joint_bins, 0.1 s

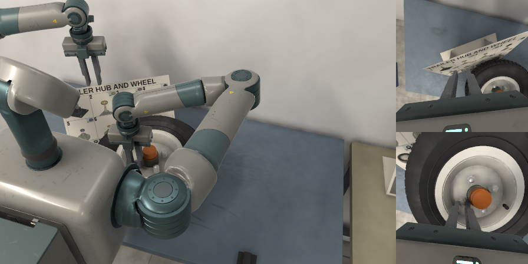R joints 90 14 -98 132 -96 84 -74, 374 -3 158, 0 0 -100, 20 -98 0, 18. L joints 105 44 -91 110 -77 95 -94, 560 220 322, 0 0 -100, 34 -94 0, 27. Torso joints 747. Base. Camera -279 -412 1086, 67 20 -72, 29 -96 1

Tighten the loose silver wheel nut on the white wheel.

127 128 129 127 128 130 169 0 128 128 128 128 128 128 128 53 128 128 128 128
